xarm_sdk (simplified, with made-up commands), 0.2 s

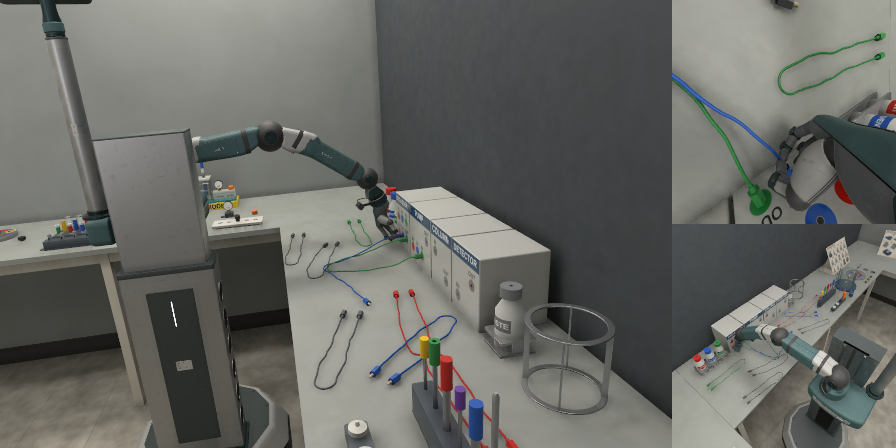R 73 -733 38, -54 -50 -67, 77 2 -64, 0, tips 21 37 105, 22 51 107, 7 44 69. Base. Camera -1426 -354 588, 95 -11 -30, -14 -99 -8
arm.set_servo_cartesian([73.4, -732.5, 38.1, -136.3, 22.1, 111.4])
arm.set_gripper_position(0)
arm.move_thumb(20.6, 37.4, 105.2)
arm.move_index(22.0, 51.1, 107.5)
arm.move_middle(6.6, 43.7, 69.0)
base.move(0.0, 0.0, 0.0)

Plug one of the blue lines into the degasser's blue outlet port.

arm.set_servo_cartesian([73.7, -740.5, 39.7, -136.3, 22.4, 111.4])
arm.move_thumb(18.3, 44.3, 103.2)
arm.move_index(21.1, 44.1, 103.5)
arm.move_middle(5.9, 43.3, 69.1)
